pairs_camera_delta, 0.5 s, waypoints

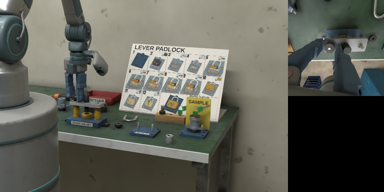R -243 7 1659, -2 97 24, 78 17 -60, 35. Base. Camera 518, 1 -97 -25

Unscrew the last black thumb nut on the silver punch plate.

position x=-18 y=+1 z=-6 rotation rx=-0.9 ry=+64.5 rz=+15.9 | base forward=+0 left=+0 turn_left=+0.0
